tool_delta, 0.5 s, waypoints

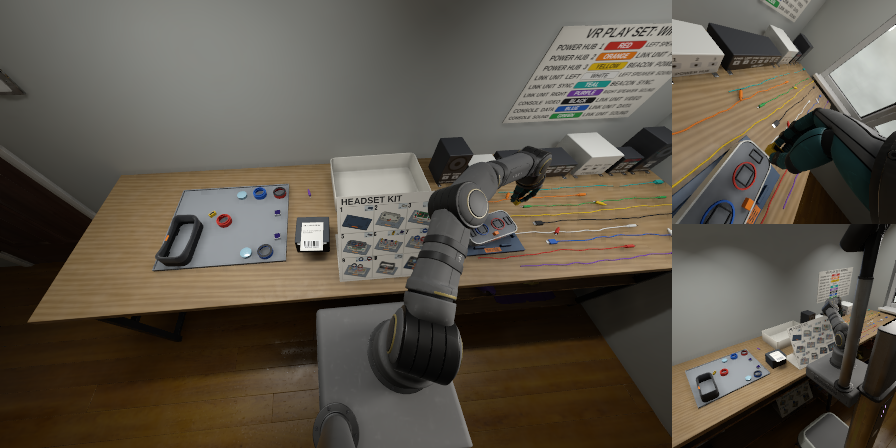R 597 580 508, 0 100 0, 97 0 24, 7, tips 13 30 104, 18 50 105, 3 50 105. Base. Head -5 55. Camera 1540, 0 82 57, 100 0 0

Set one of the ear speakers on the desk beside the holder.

R470527539500500511493t501513496i500491497m500495498 B500500500
